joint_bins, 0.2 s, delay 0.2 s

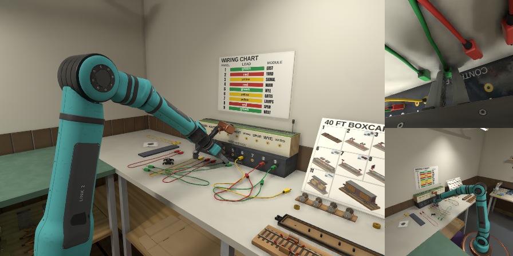R joints 22 9 112 -53 30 75, 735 -368 19, 40 -59 -70, 83 56 0, 11. Camera -335 -447 417, 95 22 -21, 22 -97 0

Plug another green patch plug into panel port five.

136 124 129 173 113 62 0
